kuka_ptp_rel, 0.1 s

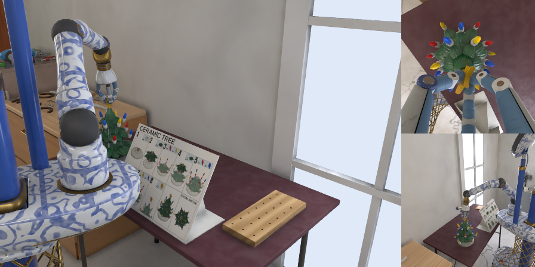R joints -90 42 -29 73 19 60 94, 246 563 1035, 10 14 -99, 84 -54 1, 3, tips 0 -14 146, 5 5 145, -5 5 146. Torso joints 571. Base. Camera -26 -1046 1514, 38 85 -37, 92 -40 1

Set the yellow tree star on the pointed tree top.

GRIP(3.7)
